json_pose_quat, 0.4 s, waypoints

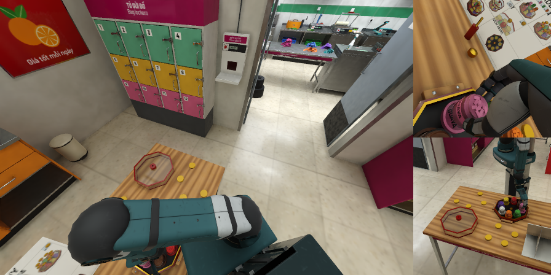R 144 409 89, 0 0 -100, 24 97 0, 40, tips 15 18 124, 21 73 125, 4 73 125. Base. Head -25 48. Camera 12 141 949, 61 -28 -74, -42 -91 0
{"arm": {"position": [0.144, 0.409, 0.089], "rotation": [0.001, 0.118, 0.993, -0.002], "gripper": 0.040, "thumb": [0.015, 0.018, 0.124], "index": [0.021, 0.073, 0.125], "middle": [0.004, 0.073, 0.125]}, "base": [0.000, 0.000, 0.000], "head": [-0.433, 0.834]}

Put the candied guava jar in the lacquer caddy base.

{"arm": {"position": [0.144, 0.409, 0.083], "rotation": [-0.001, 0.118, 0.993, -0.001], "gripper": 0.026, "thumb": [0.016, 0.037, 0.120], "index": [0.021, 0.061, 0.122], "middle": [0.004, 0.066, 0.123]}, "base": [0.000, 0.000, -0.001]}
